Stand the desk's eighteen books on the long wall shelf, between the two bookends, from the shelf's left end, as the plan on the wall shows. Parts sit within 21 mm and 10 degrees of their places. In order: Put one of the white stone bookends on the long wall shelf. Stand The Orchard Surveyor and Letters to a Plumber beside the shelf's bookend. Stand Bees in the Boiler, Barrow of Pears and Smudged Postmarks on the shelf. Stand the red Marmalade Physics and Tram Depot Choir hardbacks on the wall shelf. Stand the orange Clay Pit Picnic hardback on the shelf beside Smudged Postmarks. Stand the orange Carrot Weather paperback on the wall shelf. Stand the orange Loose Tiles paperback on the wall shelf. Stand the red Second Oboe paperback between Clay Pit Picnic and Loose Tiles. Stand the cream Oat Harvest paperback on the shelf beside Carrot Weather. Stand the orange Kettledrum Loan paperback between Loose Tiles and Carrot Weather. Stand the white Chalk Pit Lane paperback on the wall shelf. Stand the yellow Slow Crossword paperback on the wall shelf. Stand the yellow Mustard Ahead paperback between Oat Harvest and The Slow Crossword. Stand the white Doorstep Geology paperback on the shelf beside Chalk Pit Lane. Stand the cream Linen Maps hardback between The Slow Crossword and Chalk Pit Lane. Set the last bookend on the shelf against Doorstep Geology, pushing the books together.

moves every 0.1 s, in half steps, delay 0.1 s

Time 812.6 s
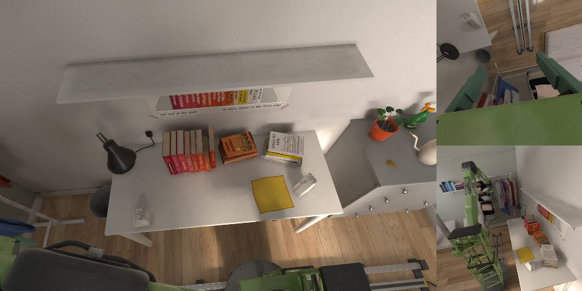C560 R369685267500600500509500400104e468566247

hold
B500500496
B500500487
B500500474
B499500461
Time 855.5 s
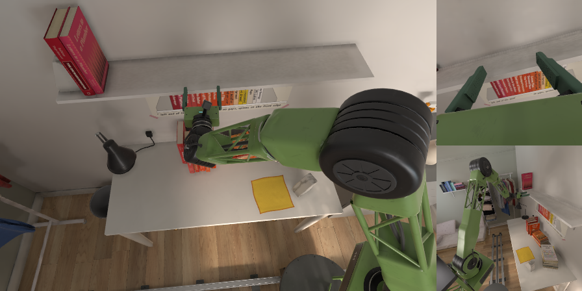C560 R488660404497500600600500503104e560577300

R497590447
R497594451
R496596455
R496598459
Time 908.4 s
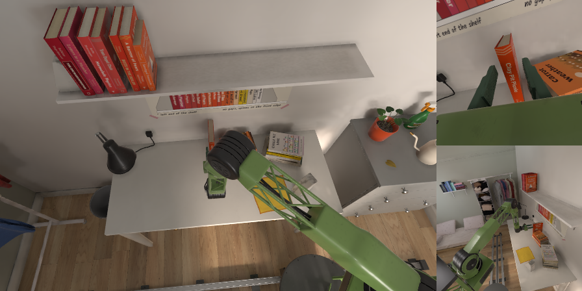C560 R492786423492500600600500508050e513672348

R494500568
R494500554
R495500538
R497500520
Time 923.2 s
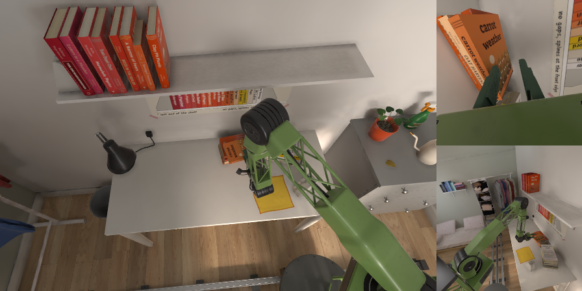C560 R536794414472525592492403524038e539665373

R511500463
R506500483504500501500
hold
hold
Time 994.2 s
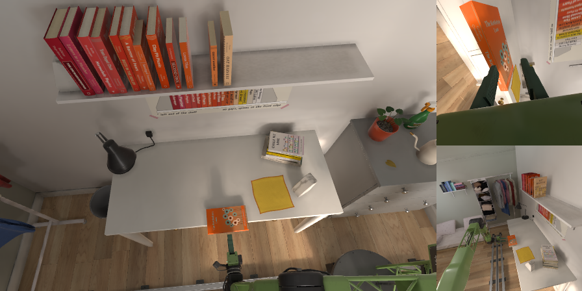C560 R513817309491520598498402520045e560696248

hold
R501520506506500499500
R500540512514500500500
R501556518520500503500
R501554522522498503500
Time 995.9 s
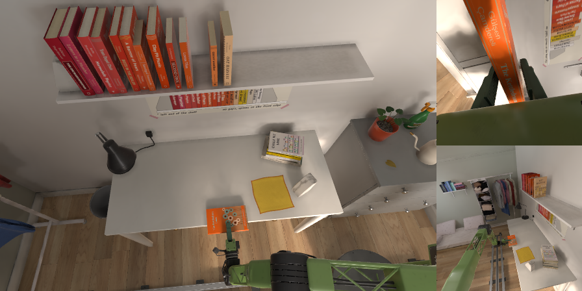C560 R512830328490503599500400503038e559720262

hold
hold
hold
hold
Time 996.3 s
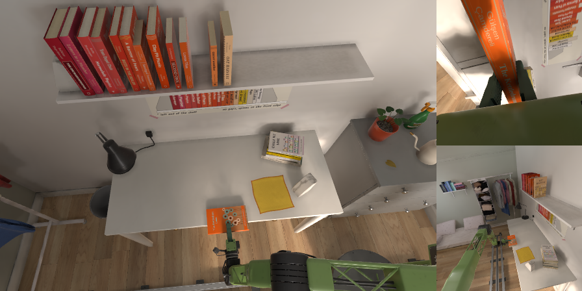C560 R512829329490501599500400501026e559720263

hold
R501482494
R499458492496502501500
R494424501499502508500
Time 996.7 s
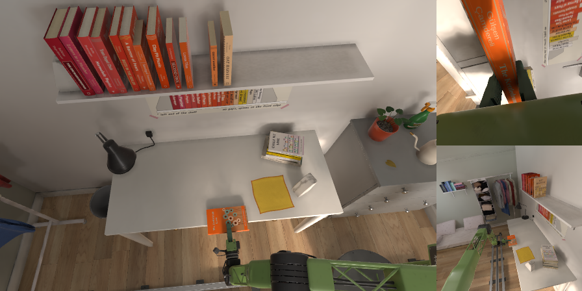C560 R512827328490503599500400503026e559719262

R490408515500500514500
R488398527499500518500
R487396533499502520500
R485396534499502524500
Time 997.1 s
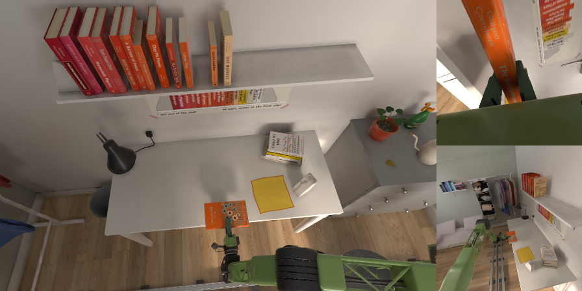C560 R510807331490503599511401504026e560701264

R483396532500500528500
R484396530499500532500
R485398532499502534500
R487398533499502534500
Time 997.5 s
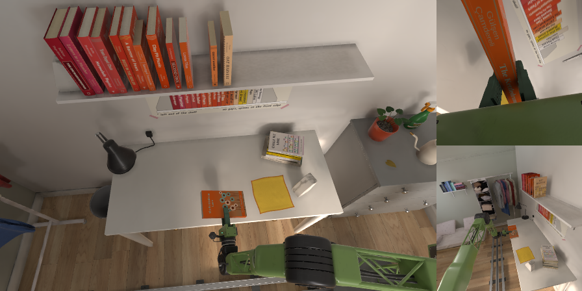C560 R507785339490503599533406506026e563682269

R485400532499500536500
R486400530499500536500
R486402530499502536500
R486402530499502536500
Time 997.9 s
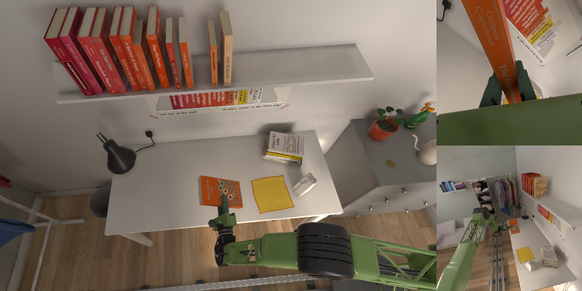C560 R504763346490502600557418507026e568665274

R485402532499500536500
R488400531499500536500
R488400531497500534500
R485398532497500534500
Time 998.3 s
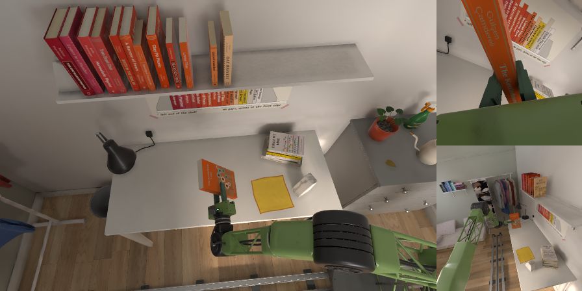C560 R501742353491501600577437508026e574651277

R485396532499500534500
R488396531500500530500
R488398531500500528500
R489396533498500526500
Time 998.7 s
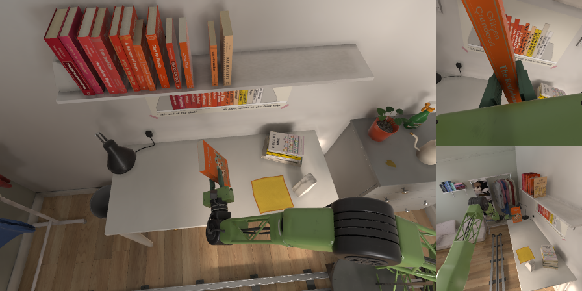C560 R498720360490501600590458509026e581637280

R489398533499500522500
R489396533499500520500
R490396531501500518500
R492396531502502514500
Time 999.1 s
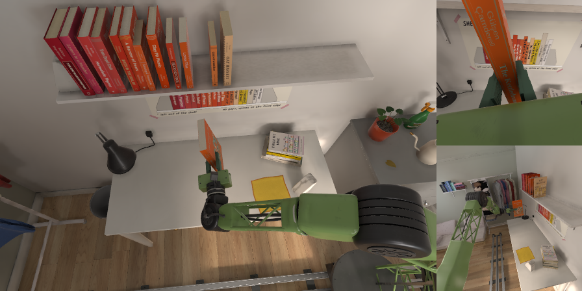C560 R495698367491501600596474509026e588626283

R491394533500500512500
R491396533500500512500
R494396531500500512500
R492398529500500512500
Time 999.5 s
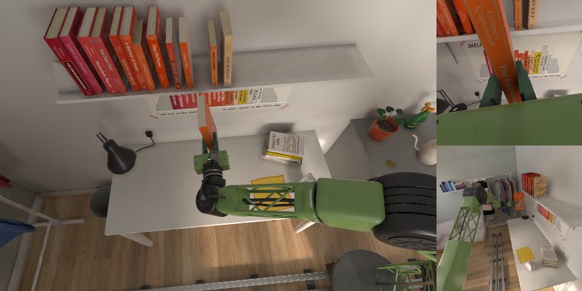C560 R494675374492501600598483508026e595617286

R492396531500500512500
R493396533500500512500
R491398533502500512500
R492400529503500510500
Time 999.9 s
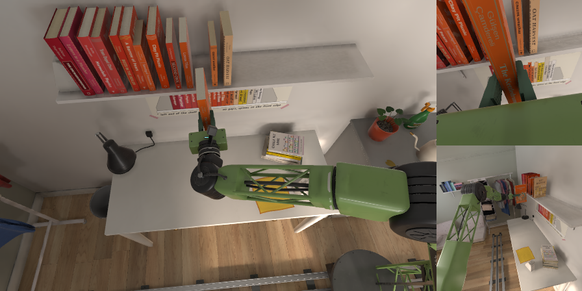C560 R492653381492501600599492508026e600611288

R492408527501500510500
R495428522501498508500
R498450516501498504500
R499474508502500502500
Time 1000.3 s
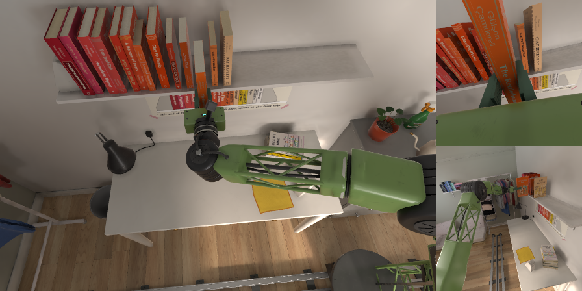C560 R490635387491501600600499509026e603608290

hold
hold
hold
R500498498
hold
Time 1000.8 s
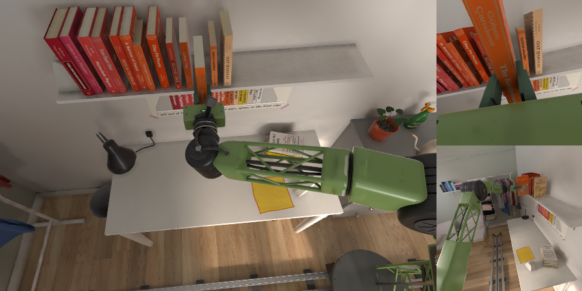C560 R490633387491500600600500509026e603608290

R500498500502500500500
hold
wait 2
R497500518
R496502542
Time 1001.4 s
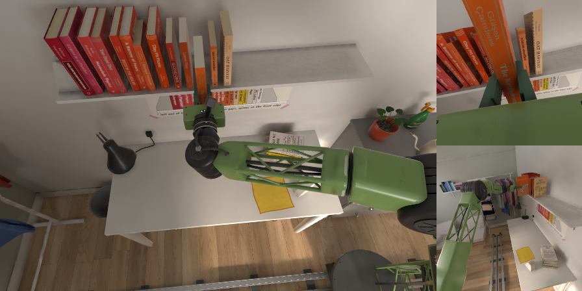C560 R490633388491500600600500509026e603608290

R494504568
R493504580
R491504590
R491506594
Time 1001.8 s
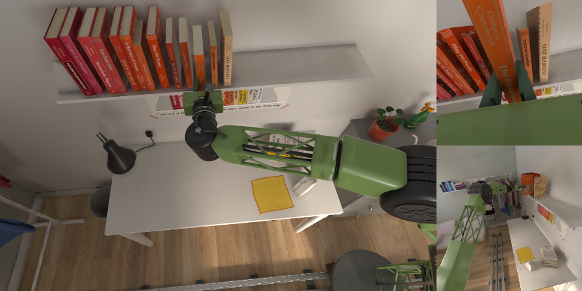C560 R489635403492500600600500508026e601613298

R491506594
R493506590
R493510578
R493518562
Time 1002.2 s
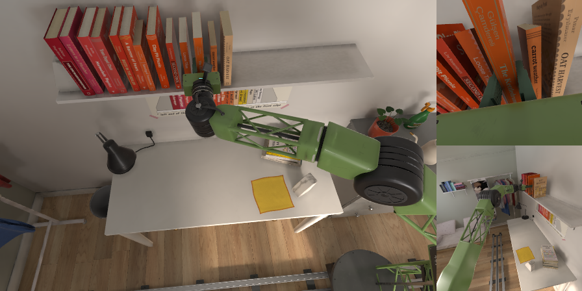C560 R487637423492501600600500508026e598625310

R497526536
R500524514
R502514502
hold
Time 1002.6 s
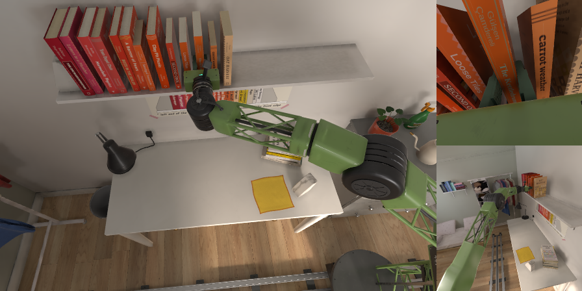C560 R487641430491499600600500509026e596632316

hold
R498508502498500500510
R498506502498500500507
hold
R500498498
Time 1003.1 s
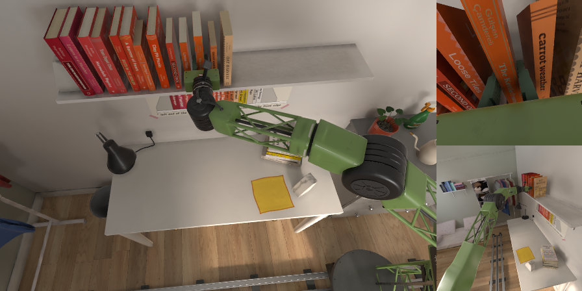C560 R486642430491500600600500509033e595633316

R502496498
R501498496
R501498476
R505498450
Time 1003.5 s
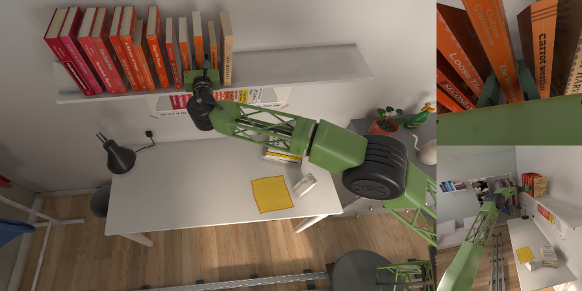C560 R486642430491500600600500509033e596632316

R509498424
R510504415
R511518423498500498500
R514534441499500494500
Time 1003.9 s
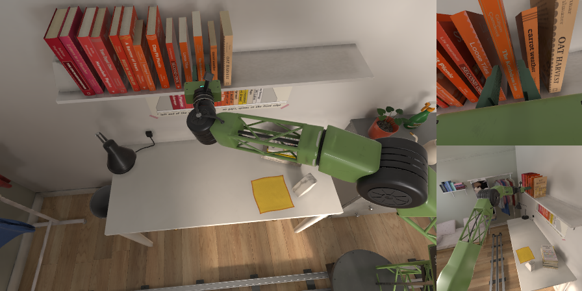C560 R488642415491500600600500509033e598622307

R525560467496500485500
R537582483495500479505
R544594490493500477500
R546600492493500475500
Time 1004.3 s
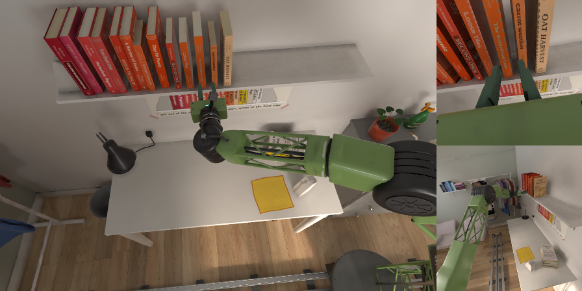C560 R493654406491503600599491510037e601616302

R548600493494500473500
R548602493492500473500
R548602493491500475500
R548600493493500475500
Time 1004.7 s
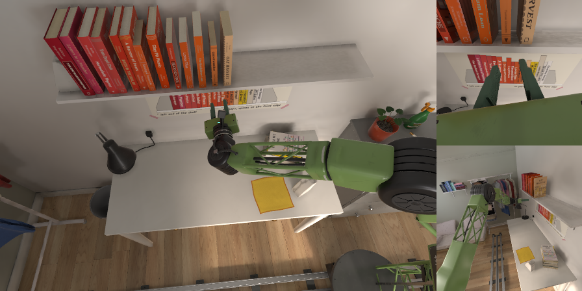C560 R503676404491509599595472511038e603614303

R548600493494498473500
R548602491492498473500
R548600491491500475500
R546600492493500475500
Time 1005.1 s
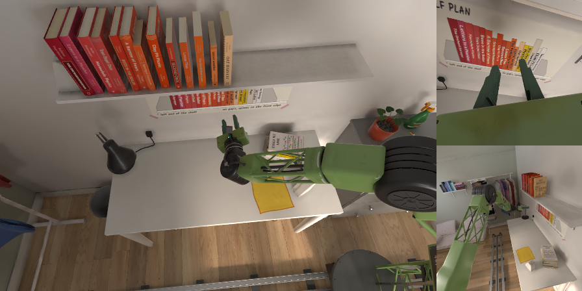C560 R514698402492516598588454515038e602616305

R546602492494500473500
R548602491494500473500
R548600491493500475500
R548600491491498475500
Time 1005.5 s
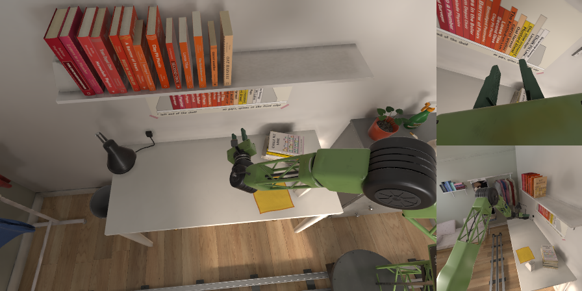C560 R524720400495522598577438517038e599621307

R548600491492498473500
R550598491494500473500
R550602491494500473500
R548600493493500475500
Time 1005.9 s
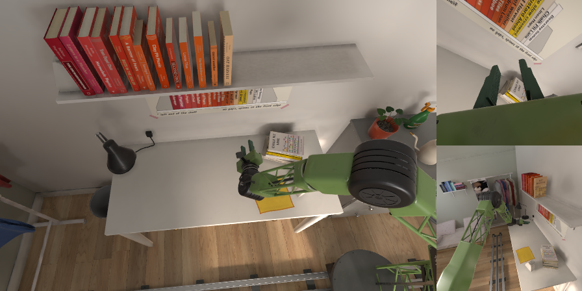C560 R535742398499527596563425522038e595629310

R549598493493500475500
R550598491494500473500
R548598491493498475500
R542590492493498477500
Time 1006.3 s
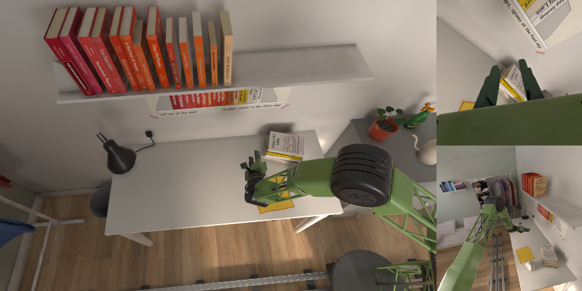C560 R546764396505531595547415526038e590641314

R533568495495500481500
R523546495496500487500
R510522497
R504508499
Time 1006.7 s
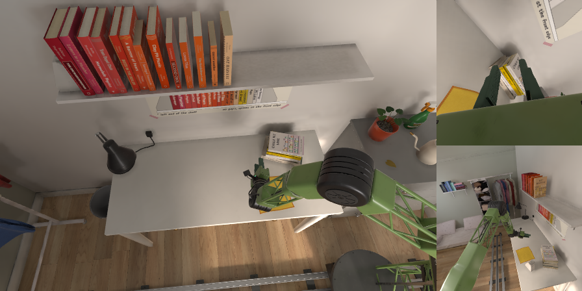C560 R553779394508534594534411530038e586650317

hold
hold
B499500499
B491497493
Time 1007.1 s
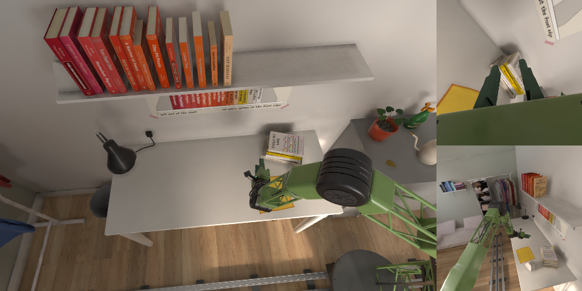C560 R554780394508535593534411530038e586651317

B477491483
B464486473
R504496503500500500500 B458483468
B462484470
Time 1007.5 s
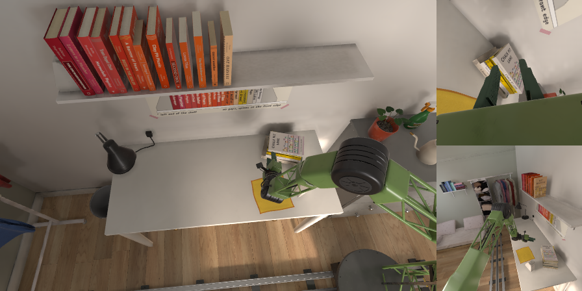C560 R575780406514535593536411528038e599651325

B473488479
B489494491
hold
hold
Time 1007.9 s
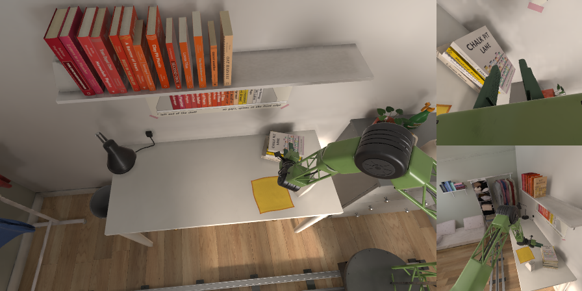C560 R594780417519535592537411526038e618651337

R500500500
hold
hold
hold
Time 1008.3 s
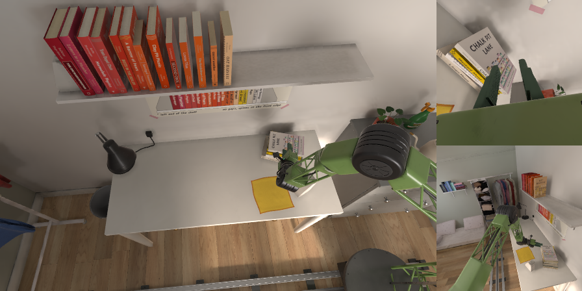C560 R593780416519534592537411526038e617651336

hold
R507510521499498494500
R514520544498494486500
R523534568495492477500
R527538581494490473500
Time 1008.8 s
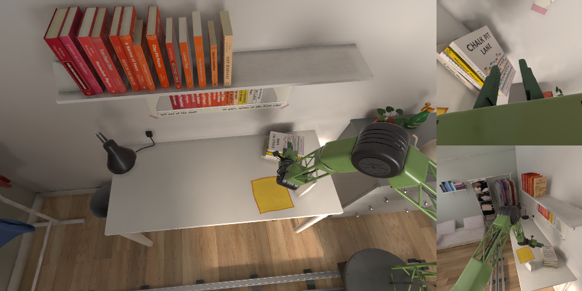C560 R594782421519534592531409527038e618653340

R527544581494488473500
R524546572495490475500
R516542547498494484500
R508536517499496492500
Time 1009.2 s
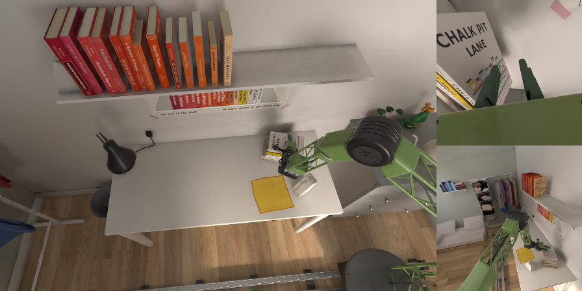C560 R600792438519535592511406533038e623663353

R498518486
R493510461
R491510450
R491506452
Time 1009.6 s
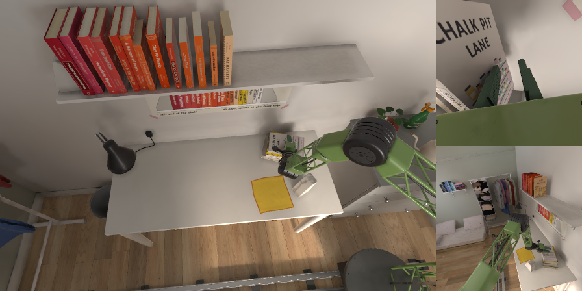C560 R600795437519533592507406533036e622666353

R495494465
R495482475
R494480469502500500500
R492486456506500499500
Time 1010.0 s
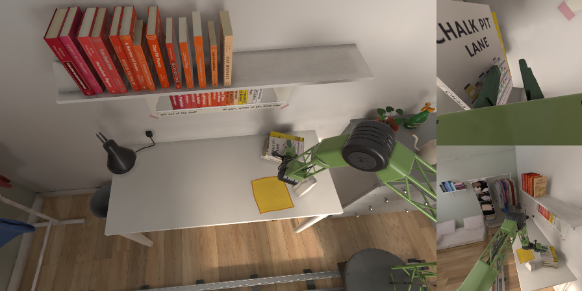C560 R599794429519534592506406533038e619664348

R487496438508500499500
R487500423510500497500
R485500419512500498500
R484500427512502498500
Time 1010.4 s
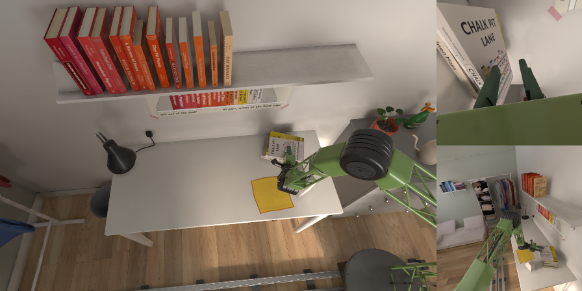C560 R596792417518528594505404528038e613664339

R490502444510502497500
R493502461506500499500
R499502482
R499498494
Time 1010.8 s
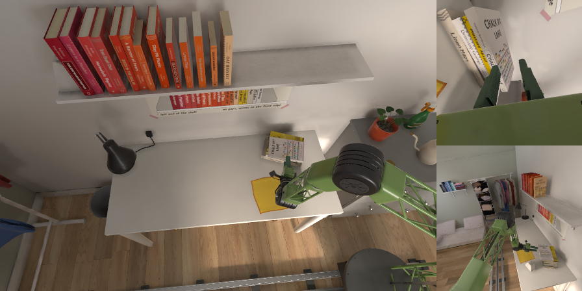C560 R594792404519521596504402521038e607667330

hold
hold
hold
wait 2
R501518506508500499500
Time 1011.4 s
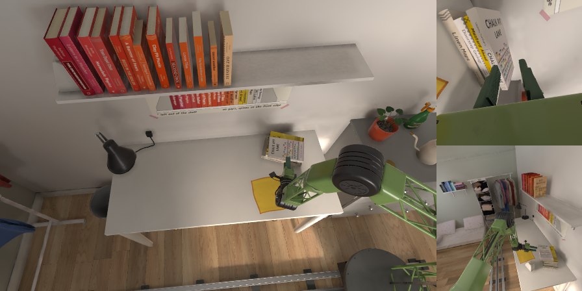C560 R594792403519521596504402520038e607667329

R503534510515500496500
R502548514519500495500
R504546517521500497500
R505538525516500498500
